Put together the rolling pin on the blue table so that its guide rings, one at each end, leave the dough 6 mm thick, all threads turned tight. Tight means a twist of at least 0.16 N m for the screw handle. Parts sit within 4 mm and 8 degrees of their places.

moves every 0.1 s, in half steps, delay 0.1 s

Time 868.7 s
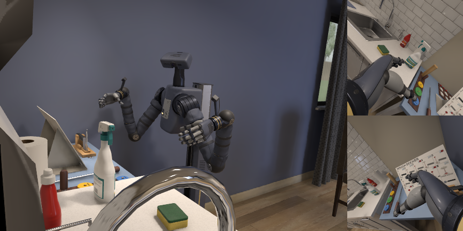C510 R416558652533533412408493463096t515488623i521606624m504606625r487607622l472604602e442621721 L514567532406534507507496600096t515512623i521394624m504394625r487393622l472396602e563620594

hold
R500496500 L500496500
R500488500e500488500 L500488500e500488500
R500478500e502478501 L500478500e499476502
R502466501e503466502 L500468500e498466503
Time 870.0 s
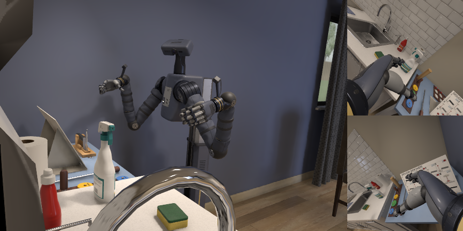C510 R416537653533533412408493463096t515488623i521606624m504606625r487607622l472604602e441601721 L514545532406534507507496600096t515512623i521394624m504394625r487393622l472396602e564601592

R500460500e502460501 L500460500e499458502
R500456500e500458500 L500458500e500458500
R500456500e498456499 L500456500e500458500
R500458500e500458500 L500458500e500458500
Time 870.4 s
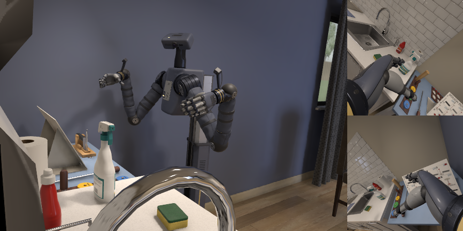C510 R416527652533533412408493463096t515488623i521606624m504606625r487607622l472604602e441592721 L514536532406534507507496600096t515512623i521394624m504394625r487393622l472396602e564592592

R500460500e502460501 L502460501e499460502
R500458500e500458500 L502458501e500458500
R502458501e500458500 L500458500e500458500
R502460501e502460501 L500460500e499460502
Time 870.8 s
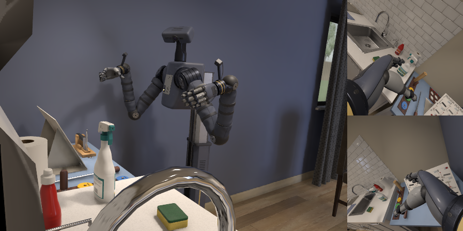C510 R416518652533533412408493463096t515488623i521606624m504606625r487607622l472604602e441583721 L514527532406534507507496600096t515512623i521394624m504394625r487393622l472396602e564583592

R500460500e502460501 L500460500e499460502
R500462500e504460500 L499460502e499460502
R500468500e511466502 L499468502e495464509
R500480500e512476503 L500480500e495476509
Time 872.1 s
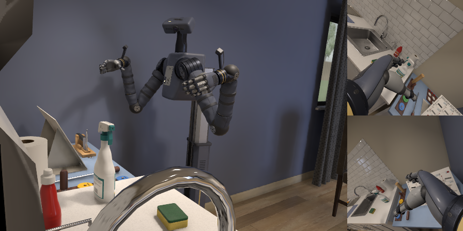C510 R416509652533533412408493462096t515488623i521606624m504606625r487607622l472604602e442572721 L514517532406534507506496600096t515512623i521394624m504394625r487393622l472396602e564571594

B500500527
L503500499 B500500534
B500500541
B500500547
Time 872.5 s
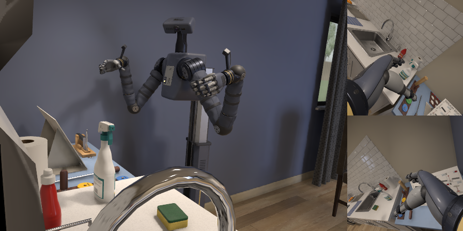C510 R418509644540533414411493456096t515488623i521606624m504606625r487607622l472604602e439572715 L525517532406534500499496600096t515512623i521394624m504394625r487393622l472396602e570571597

L502500501 B500500554
R501500498 B500500559
B500500565
L503498499 B500500569
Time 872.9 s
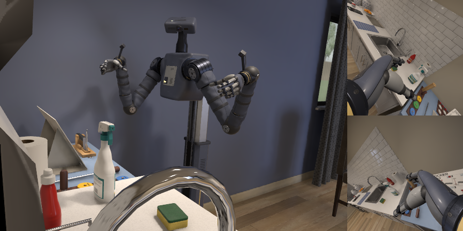C510 R425509628553533422419493442096t515488623i521606624m504606625r487607622l472604602e435572701 L548517534407534486483496599096t515512623i521394624m504394625r487393622l472396602e582571605

B500500574
B500500578
B500500581
B500500582
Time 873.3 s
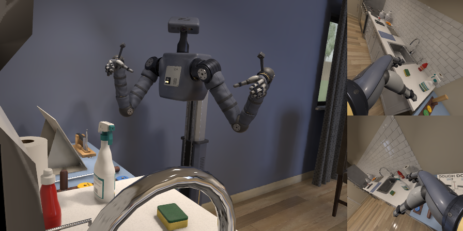C510 R438509608568533435433493426096t515488623i521606624m504606625r487607622l472604602e432572682 L579517543412534466463496593096t515512623i521394624m504394625r487393622l472396602e597570620

B500500584
R500498500 B500500586
L501500503 B500500586
B500500585
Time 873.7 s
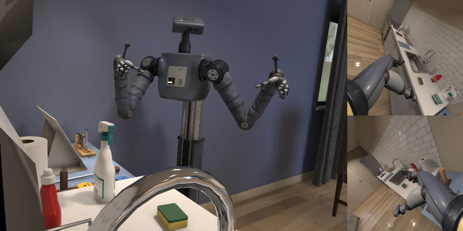C510 R458509590582533454453493412096t515488623i521606624m504606625r487607622l472604602e434572659 L611517561423534445441496581096t515512623i521394624m504394625r487393622l472396602e609570640

B500500584
B500500582
B500500579
L498500499 B500500576
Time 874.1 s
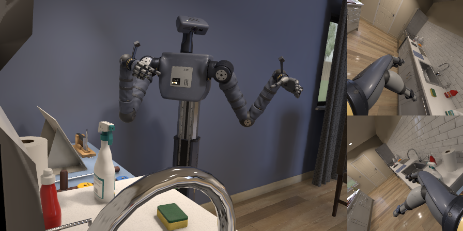C510 R482508576591533476477493403096t515488623i521606624m504606625r487607622l472604602e442572638 L637517587439534428423496563096t515512623i521394624m504394625r487393622l472396602e616570663

B500500572
B500500568
B500500562
B500500557
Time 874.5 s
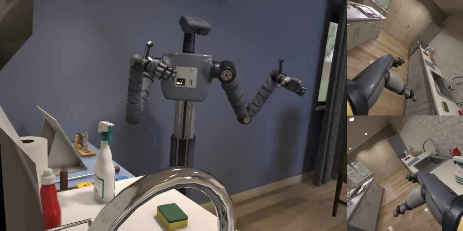C510 R505508570594533496498493400096t515488623i521606624m504606625r487607622l472604602e452572621 L654517614456534417411496545096t515512623i521394624m504394625r487393622l472396602e617571683

R497500501 B500500551
B500500544
B500500537
L499498497 B500500530
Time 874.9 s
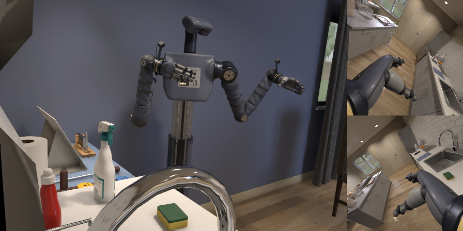C510 R522508569594533511514493401096t515488623i521606624m504606625r487607622l472604602e462572611 L663517635470534411405496531096t515512623i521394624m504394625r487393622l472396602e615571698

B500500523
B500500515
R497500501 L498500496
B504500501
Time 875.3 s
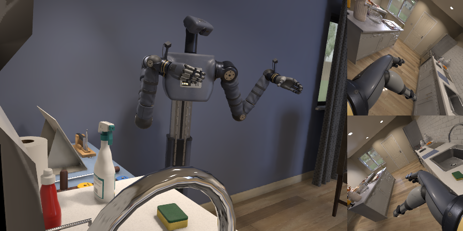C510 R530508569593533517521493402096t515488623i521606624m504606625r487607622l472604602e467572607 L666517645476534409403496524096t515512623i521394624m504394625r487393622l472396602e614570704

L498500499 B512500500
B524500500
B535500500
B545500500
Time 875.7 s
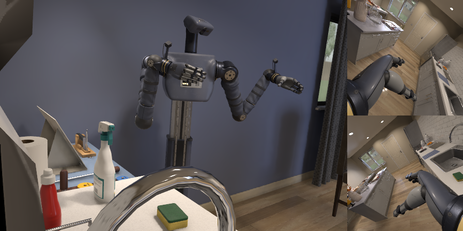C510 R531508566593533517521492403096t515488623i521606624m504606625r487607622l472604602e468572602 L666517642477534409403497524096t515512623i521394624m504394625r487393622l472396602e614571699

B553500500
B560500500
B565500500
B567500501
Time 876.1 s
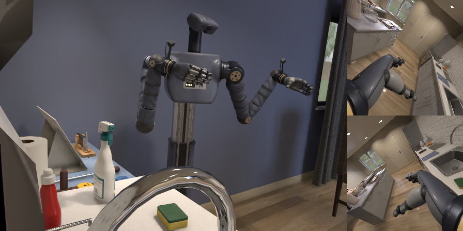C510 R534508543593533518521493403096t515488623i521606624m504606625r487607622l472604602e471572580 L670517619477534409403496524096t515512623i521394624m504394625r487393622l472396602e618571678

B567500501
B566500501
B562500500
B556500500
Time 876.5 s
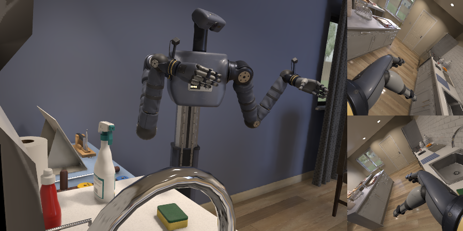C510 R539509514593533518521493403096t515488623i521606624m504606625r487607622l472604602e476572552 L674517590477534409403496523096t515512623i521394624m504394625r487393622l472396602e622571650

B548500500
B539500501
B528500500
B517500500
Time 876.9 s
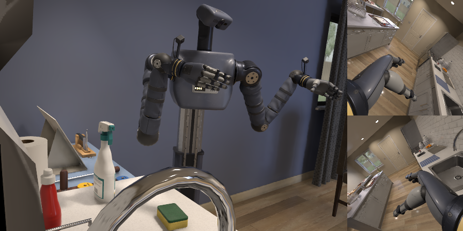C510 R543509493593533518521493403096t515488623i521606624m504606625r487607622l472604602e479572531 L677517569477534409403496523096t515512623i521394624m504394625r487393622l472396602e625571629

B506500499
B501500495
B499500487
B499500478
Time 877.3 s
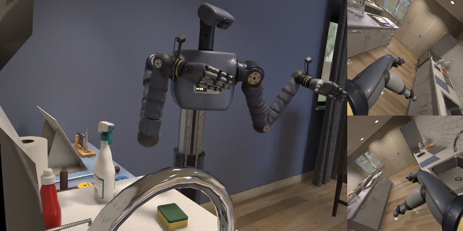C510 R543509489593533518521493403096t515488623i521606624m504606625r487607622l472604602e480572527 L678517565476534409403496524096t515512623i521394624m504394625r487393622l472396602e626571624

R499502495 L499500495 B500500469
B500500461
R497500498 L498500496 B500500453
B500500447
